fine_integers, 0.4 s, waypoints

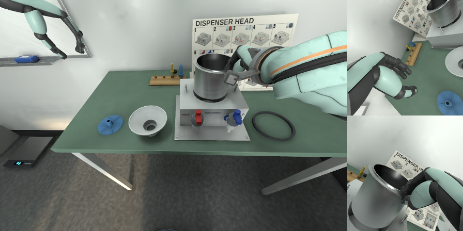R 601 -77 202, 48 26 -84, 87 -5 48, 0, tips 3 37 101, 17 40 104, 5 44 105. L 529 312 286, 0 0 -100, -91 42 0, 26, tips 12 -20 104, 21 -58 106, 5 -58 106. Base. Camera 258 15 392, 65 14 -75, 15 -99 -5
60071,-7700,20156,20022,20497,8111,0,326,3693,10150,1748,3959,10440,493,4390,10539,52923,31158,28587,-16956,26438,-7,2569,1227,-1998,10431,2058,-5804,10563,514,-5850,10564,0,0,0

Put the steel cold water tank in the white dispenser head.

59448,-7593,19956,19753,20376,8107,0,2558,6011,8897,1572,2922,9917,391,2501,9148,52853,31137,28641,-16975,26458,19,2619,1224,-1986,10429,2056,-5779,10564,512,-5854,10560,-17,-4,0
